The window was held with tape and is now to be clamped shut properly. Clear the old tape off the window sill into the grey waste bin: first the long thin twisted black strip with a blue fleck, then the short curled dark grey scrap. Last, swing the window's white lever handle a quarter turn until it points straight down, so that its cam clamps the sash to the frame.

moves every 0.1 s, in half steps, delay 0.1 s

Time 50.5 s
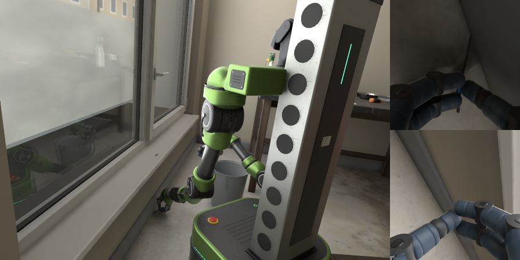C517 R526654617432556548455417533000t500497644i512507642m488507642e610645540 L473735591471592527431461561000t500515645i512501640m488501639e521641497

R574556460497508516500 L546404515494508498500
R583558453499510517500 L554396526495510496500
R592552444498514519500 L558390532495510496500
R595546436498516521500 L562390533493512495500
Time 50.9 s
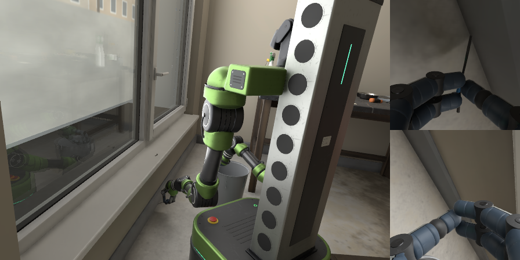C517 R538663611429550550464414536000t500497644i512507642m488507642e623647526 L480719593473593526433463565000t500515645i512501640m488501639e525644488

R596536430498518521500 L562388533493512495500
R594528429499520522500 L561388535493512495500
R590516428499522522500 L561388535493510495500
R585508430499522522500 L561388535493510495500
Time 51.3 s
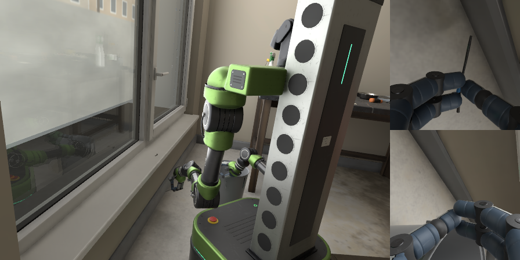C517 R552669602429543556476411539000t500497644i512507642m488507642e637643505 L489703597477594524436467570000t500515645i512501640m488501639e526644488

R576498435498522519500 L564390534493510495500
R567494440500520515500 L568392534493512495500
R555490449501518513500 L578400531493512495500
R543490460502516510500 L588408529493512495500
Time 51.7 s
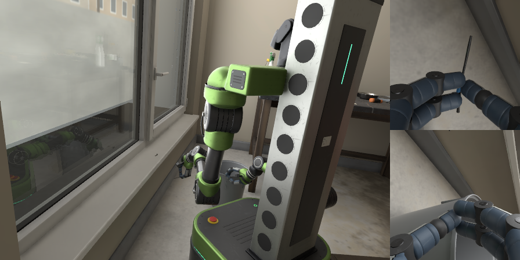C517 R568670589433535565494410542000t500497644i512507642m488507642e645633484 L501682604482596522440472575000t500515645i512501640m488501639e528643493

R526492474501510507500 L600424526493512495500
L610436523495510496500
L618452518495510496500
L624464515495510496500
